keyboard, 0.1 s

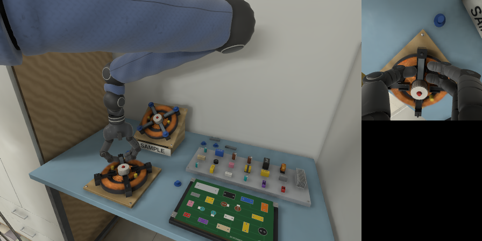R -238 528 706, 0 100 -1, 93 0 37, 21, tips 0 -23 159, 15 21 161, -15 21 160. Base. Camera 583, 1 44 90, 100 -1 0

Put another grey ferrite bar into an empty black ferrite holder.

> a1 r6
